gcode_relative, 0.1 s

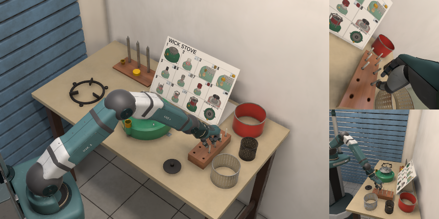R 739 14 105, 6 0 -100, 100 0 6, 8, tips 16 31 124, 16 63 125, 6 44 74. Base. Camera -6 -870 1427, 36 61 -70, 86 -51 0

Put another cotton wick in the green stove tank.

G91 G1 X0.9 Y0.3 Z-4.5 A0.0 B0.0 C0.0 S8.1
